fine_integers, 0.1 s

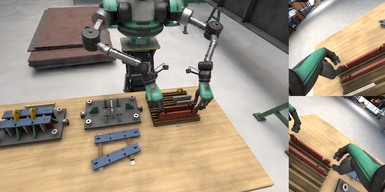R 591 -3 133, 1 17 -99, 99 13 3, 17, tips 14 31 125, 24 62 126, 6 63 125, -10 40 66, -22 39 60. L 598 218 111, 2 -17 -99, -100 -1 -2, 17, tips 15 -31 124, 23 -63 125, 6 -63 125, -10 -40 66, -22 -39 60. Base. Camera 1193 -227 794, -71 17 -68, 19 98 4
59060,-305,13296,-19912,-22837,-1995,1664,1446,3082,12454,2381,6229,12559,591,6264,12512,-1024,4047,6566,-2162,3873,5967,59776,21841,11069,21448,-21337,2009,1739,1457,-3066,12406,2331,-6295,12538,611,-6315,12518,-996,-4044,6591,-2153,-3865,5976,0,0,0

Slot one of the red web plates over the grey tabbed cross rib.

59814,1587,12306,-21123,-21667,-2122,1699,1413,3006,12455,2384,6234,12557,593,6257,12510,-1027,4054,6571,-2136,3870,5973,59772,21827,11097,21439,-21320,2013,1734,1471,-3102,12405,2328,-6253,12536,609,-6320,12515,-999,-4047,6587,-2129,-3862,5983,1,0,0
